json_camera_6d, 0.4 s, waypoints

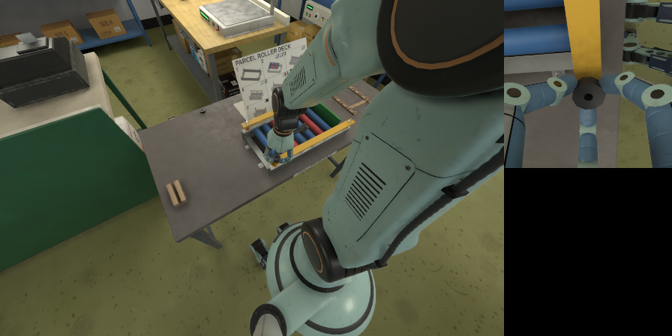R 93 -40 637, 0 50 87, -6 86 -50, 24, tips 0 -20 146, 17 10 146, -17 10 146. Base. Head -31 60. Camera 645, 0 -50 -87
{"arm": {"position": [0.093, -0.040, 0.637], "rotation": [0.998, 0.056, -0.032, -0.064, 0.864, -0.499], "gripper": 0.024, "thumb": [0.000, -0.020, 0.146], "index": [0.017, 0.010, 0.146], "middle": [-0.017, 0.010, 0.146]}, "base": [0.000, 0.000, 0.000], "head": [-0.539, 1.050]}

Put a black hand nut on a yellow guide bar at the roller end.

{"arm": {"position": [0.093, -0.039, 0.639], "rotation": [0.996, 0.074, -0.043, -0.086, 0.863, -0.498], "gripper": 0.009, "thumb": [0.000, -0.005, 0.139], "index": [-0.005, -0.002, 0.133], "middle": [0.005, -0.002, 0.133]}, "base": [0.000, 0.000, 0.000], "head": [-0.537, 1.050]}
